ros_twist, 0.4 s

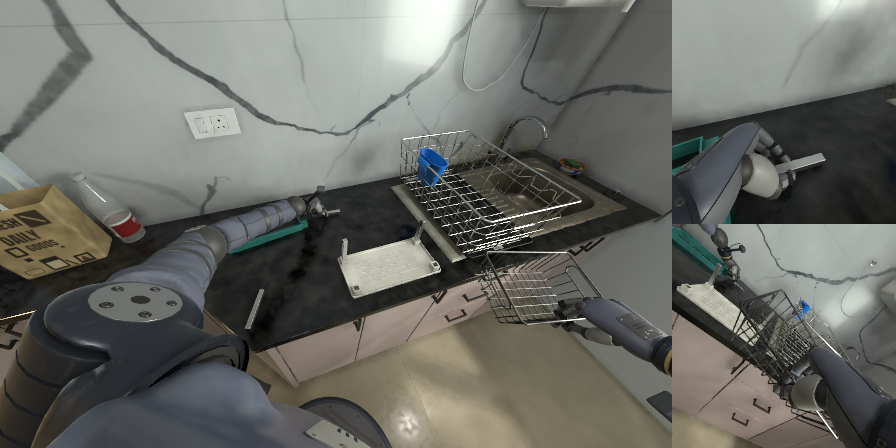R 512 -276 361, 25 14 -96, 67 69 28, 0, tips 14 51 122, 21 47 124, 4 52 126, -12 47 120, -27 52 109. L 692 432 203, 42 -40 -82, -68 -73 0, 2, tips 15 -34 124, 16 -57 125, 7 -44 71, -10 -40 63, -21 -39 57. Base. Head 30 46. Camera 120 41 845, 60 35 -72, 51 -86 0

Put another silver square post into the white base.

right_twist: {linear: {x: 0.000, y: 0.000, z: 0.000}, angular: {x: 0.00, y: 0.00, z: 0.00}}
right_gripper: {position: 0.000}
right_thumb: {thumb_x: 0.000, thumb_y: 0.000, thumb_z: 0.000}
right_index: {index_x: 0.000, index_y: 0.000, index_z: 0.000}
right_middle: {middle_x: 0.000, middle_y: 0.000, middle_z: 0.000}
right_ring: {ring_x: 0.000, ring_y: 0.000, ring_z: 0.000}
right_little: {little_x: 0.000, little_y: 0.000, little_z: 0.000}
left_twist: {linear: {x: 0.007, y: -0.128, z: 0.084}, angular: {x: 0.30, y: 0.16, z: -0.69}}
left_gripper: {position: 0.000}
left_thumb: {thumb_x: 0.000, thumb_y: 0.000, thumb_z: 0.000}
left_index: {index_x: 0.001, index_y: 0.002, index_z: -0.001}
left_middle: {middle_x: 0.000, middle_y: 0.000, middle_z: -0.007}
left_ring: {ring_x: 0.000, ring_y: 0.000, ring_z: -0.007}
left_little: {little_x: 0.001, little_y: -0.003, little_z: -0.005}
cmd_vel: {linear: {x: 0.000, y: 0.000}, angular: {z: 0.000}}
head: {pan: 0.00, tilt: 0.00}
